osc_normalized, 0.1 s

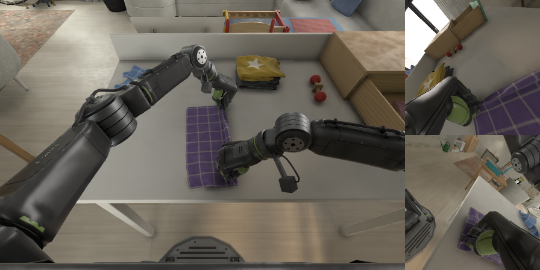R 318 -77 872, 1 1 -100, 5 100 1, 0, tips 16 39 125, 22 52 126, 4 47 125, -13 47 122, -27 49 109. L 595 -79 873, 1 0 -100, -19 98 0, 0, tips 17 -34 123, 22 -48 125, 4 -44 124, -12 -47 122, -27 -49 110. Base. Head 0 54. Camera 97 -2 1375, 59 0 -81, 0 -100 0

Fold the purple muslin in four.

[0.000, -0.010, 0.000, 0.000, 0.000, 0.000, 1.00, 0.000, 0.000, 0.000, 0.000, 0.000, 0.000, 0.000, 0.000, 0.000, 0.000, 0.000, 0.000, 0.000, 0.000, 0.000, 0.001, -0.010, -0.001, -0.007, 0.001, 0.007, 1.00, 0.000, 0.000, 0.000, 0.000, 0.000, 0.000, 0.000, 0.000, 0.000, 0.000, 0.000, 0.000, 0.000, 0.000, 0.000, 0.000, 0.000, 0.000, 0.000, 0.000]
